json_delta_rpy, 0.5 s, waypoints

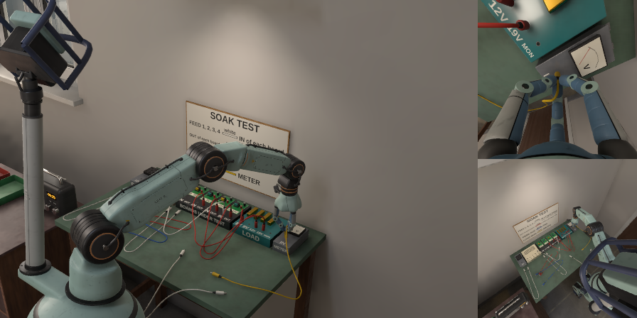R 611 -243 91, 1 -1 -100, 50 -87 1, 2, tips 0 -10 147, 9 6 148, -6 4 145. Base. Camera -752 -960 1131, 74 51 -45, 58 -81 3

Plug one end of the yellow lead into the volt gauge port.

{"arm": {"position": {"x": 0.0, "y": 0.0, "z": -1.0}, "grip": 0.00, "thumb": {"thumb_x": 0.0, "thumb_y": 15.3, "thumb_z": -9.1}, "index": {"index_x": -10.9, "index_y": -13.4, "index_z": -8.2}, "middle": {"middle_x": 0.5, "middle_y": -0.6, "middle_z": -0.4}}, "base": {"forward": 0.0, "left": 0.1, "turn_left": 0.0}}
